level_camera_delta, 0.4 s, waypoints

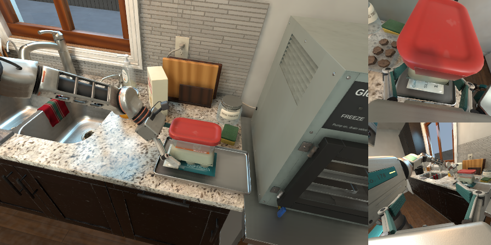R 108 305 -174, -65 7 76, 76 -1 65, 144. L 26 542 478, 73 67 -14, -19 0 -98, 127. Camera 601, 4 65 76, 100 -7 0

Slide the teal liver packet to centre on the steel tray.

R500500500500500500501 L479523503499500492503
